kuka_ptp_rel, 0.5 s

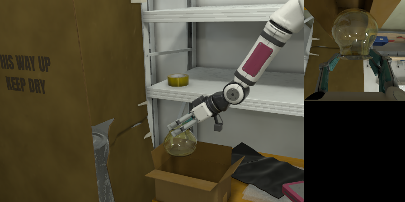R joints -66 20 -12 128 7 -23 1, 657 467 288, 55 61 -58, -74 67 0, 83. Torso joints 355. Camera -444 790 714, 94 -20 -28, -22 -98 -5

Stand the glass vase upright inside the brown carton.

PTP_REL {A1 2.54, A2 3.30, A3 2.87, A4 0.63, A5 0.15, A6 -4.11, A7 -0.27}
GRIP(72.9)
